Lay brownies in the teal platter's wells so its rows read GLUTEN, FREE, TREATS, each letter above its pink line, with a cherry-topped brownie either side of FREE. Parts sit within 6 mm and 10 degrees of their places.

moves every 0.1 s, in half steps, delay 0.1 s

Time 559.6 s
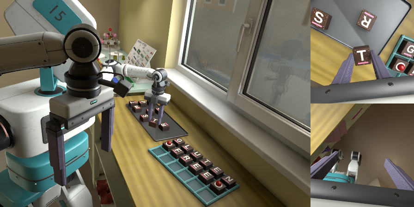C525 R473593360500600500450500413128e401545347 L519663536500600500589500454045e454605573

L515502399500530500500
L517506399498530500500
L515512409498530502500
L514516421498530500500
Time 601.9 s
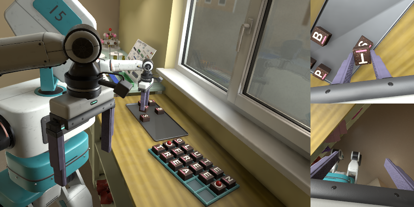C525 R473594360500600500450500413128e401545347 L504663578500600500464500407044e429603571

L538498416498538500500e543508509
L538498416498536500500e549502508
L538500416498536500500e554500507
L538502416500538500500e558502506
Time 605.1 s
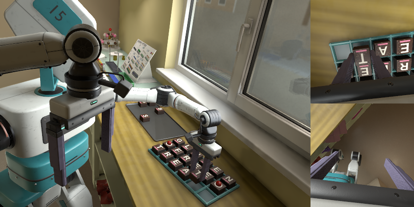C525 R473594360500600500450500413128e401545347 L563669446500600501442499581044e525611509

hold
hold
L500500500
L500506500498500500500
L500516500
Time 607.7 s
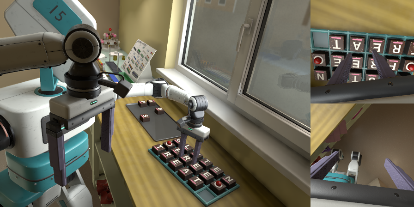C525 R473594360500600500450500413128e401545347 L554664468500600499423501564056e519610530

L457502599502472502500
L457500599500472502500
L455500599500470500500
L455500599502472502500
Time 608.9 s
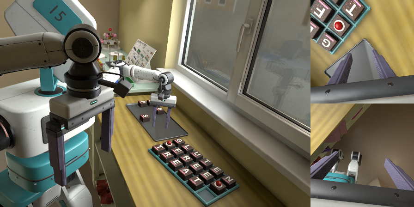C525 R473593360500600500450500413128e401545347 L524664536500600499400500503056e458604573

L457500599502472500500e420504504
L457500599502472500500
L457500599500472502500
L458506596500472502500
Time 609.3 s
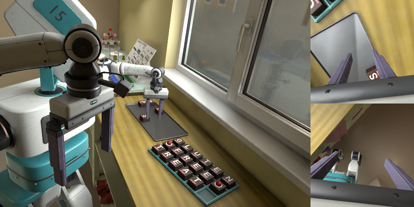C525 R473593360500600500450500413128e401545347 L515664555500600499401500484056e444604573

L461512590502472500500e453500492
L468518575502472500500e460508494
L476524558502472500500
L484532540502476500500
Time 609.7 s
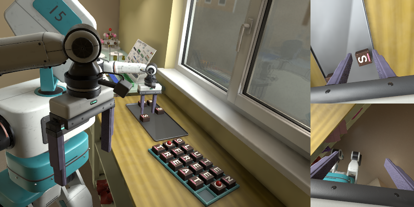C525 R473593360500600500450500413128e401545347 L507667573500600499407499463056e433604572

L489534524502482500500
L496530511500488500500
L500524502500494500500
L502516498
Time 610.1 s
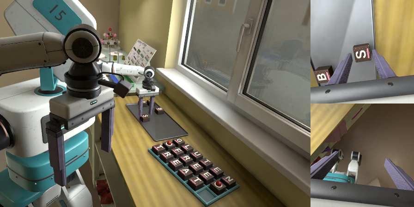C525 R473594360500600500450500413128e401545347 L505674577500600499412499452056e431605571

L502508498
L500504500
hold
hold
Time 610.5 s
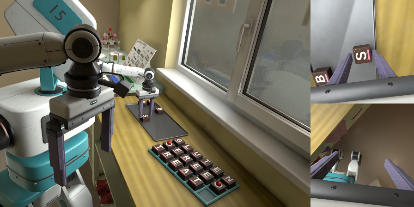C525 R473594360500600500450500413128e401545347 L506676577500600499412499452056e431605571

hold
L500506500
L500510500502500498492
L500512500
L500508500
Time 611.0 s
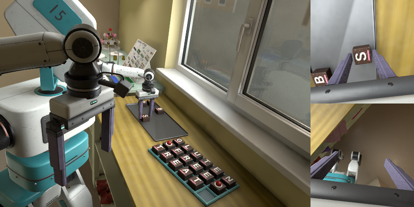C525 R473594360500600500450500413128e401545347 L505677577500600500412500452056e431606571

hold
L500502500
hold
hold
hold
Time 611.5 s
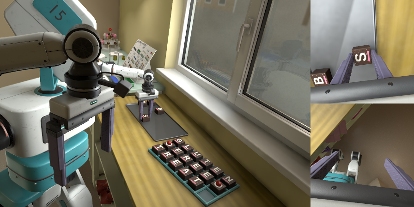C525 R473594360500600500450500413128e401545347 L505678577500600500412500452048e430606571

hold
L500500498500500500497
hold
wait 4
L500490500
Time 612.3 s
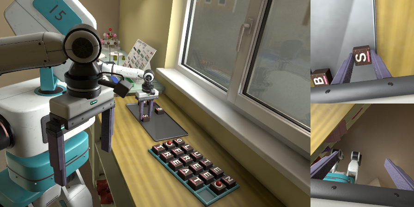C525 R473594360500600500450500413128e401545347 L506678577500600500412500452045e430606571

L500478500e498502500
L498460500500500502500e500498500
L500448500
L506450491
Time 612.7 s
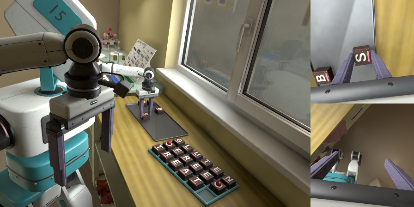C525 R473594360500600500450500413128e401545347 L505673577500600500412500452046e430606571

L511460476
L522472453
L530484433500498500500
L540492414e547502508
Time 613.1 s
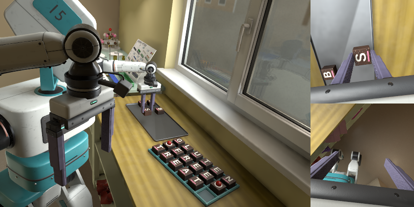C525 R473593360500600500450500413128e401545347 L508664572500600500412500452045e433603571

L544498403498498500500e558504508
L547500399498496500500e570506506
L545500399
L545500399
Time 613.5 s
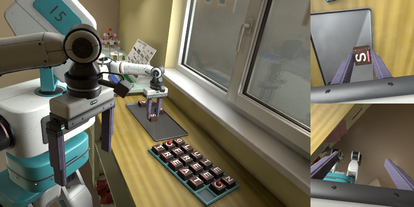C525 R473593360500600500450500413128e401545347 L517663552500600500413500450046e446603573

L545500399498498500500
L547500399
L547500401500498500500
L547498401500498500500
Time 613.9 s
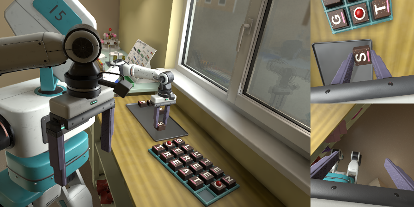C525 R473594360500600500450500413128e401545347 L527663530500600500414500449046e465603571

L545498399498498500500
L545500399498498498500
L547500401500496498500
L547500399
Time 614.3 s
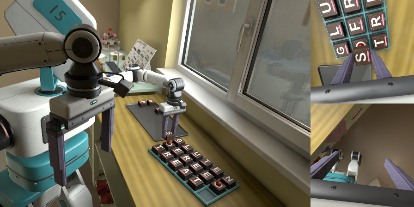C525 R473593360500600500450500413128e401545347 L537663508499600500415500447046e488606563

L545500399498498500500
L547500399e579510424
L547498399498498500500e572506417
L547498399500498498500e565504413
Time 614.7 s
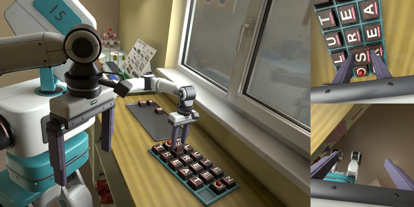C525 R473594360500600500450500413128e401545347 L548664486499600500416499446046e507610547

L545500401500498498500
L547500399498498498500
L547500399498498498500
L547502399
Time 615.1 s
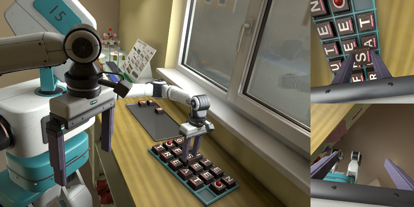C525 R473593360500600500450500413128e401545347 L558663464499600500417499444046e520611527

L547504401498498498500
L543510411498498498500
L536516422498498498500
L531520439
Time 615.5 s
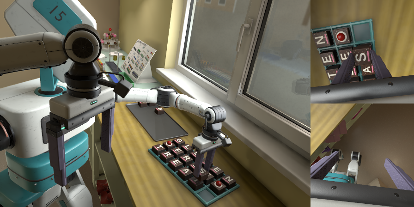C525 R473594360500600500450500413128e401545347 L567665443499600500418499443046e526610504

L523520456498498498500
L515514477
L506508489
L503504496
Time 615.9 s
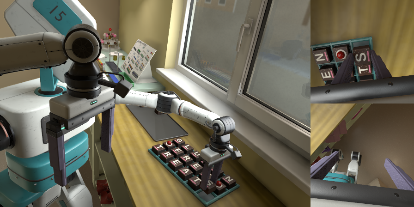C525 R473594360500600500450500413128e401545347 L572668432500600500419500442046e526611491

L502502500500500500500
hold
hold
L500508500
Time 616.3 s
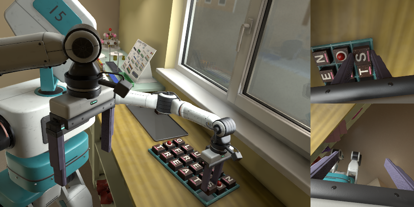C525 R473594360500600500450500413128e401545347 L573669432500600500419500442046e526611491

L500520500
L500532502
L500534502
L500526500
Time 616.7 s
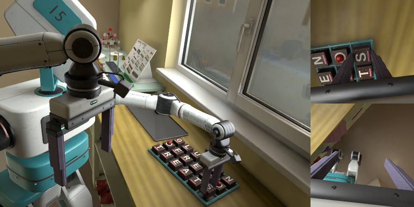C525 R473594360500600500450500413128e401545347 L572673432500600500419500442046e526613491

L500516500500500500506
hold
L500502500
hold
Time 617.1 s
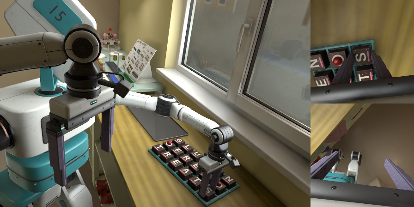C525 R473593360500600500450500413128e401545347 L572677432500600500419500442045e526614491

hold
hold
L500490500
L500478500
L500460500
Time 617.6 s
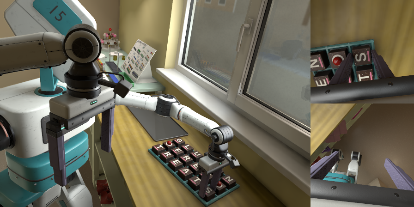C525 R473594360500600500450500413128e401545347 L572676432500600500419500442052e526614491

L500446500500500500540
L498438498500500500540
L495434495500500500540
L484434487502500500540
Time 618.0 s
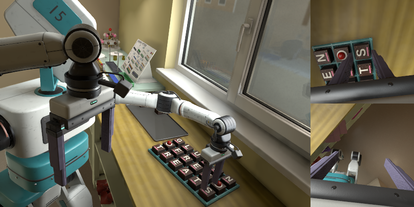C525 R473593360500600500450500413128e401545347 L572666432500600499419500442052e526609491

L470436476502500500540
L455436462500500500529
L446436456e496460479
L444438454e493450476
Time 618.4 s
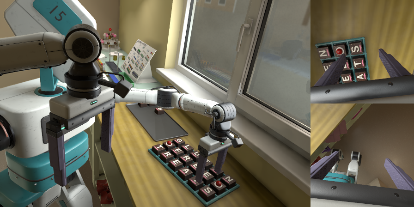C525 R473594360500600500450500413128e401545347 L566651427500600500419500442092e526603488

L450440457e489446475
L460450467e488454481
L472460478e491468484
L482474486e494478489
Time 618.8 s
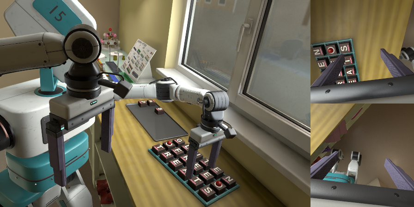C525 R473594360500600500450500413128e401545347 L556639418501600500419501442100e524592483

L493486494e495480495
L498494498
hold
hold
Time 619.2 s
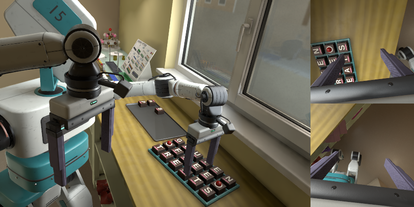C525 R473594360500600500450500413128e401545347 L553635416500600500419500441100e523588482

hold
hold
hold
hold
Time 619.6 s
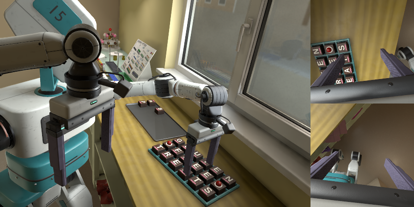C525 R473593360500600500450500413128e401545347 L553635416500600500419500442100e523588481

hold
hold
hold
hold
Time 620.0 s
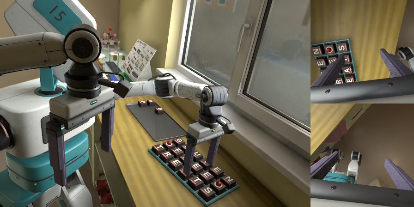C525 R473593360500600500450500413128e401545347 L553635416500600500419500442100e523588481

done
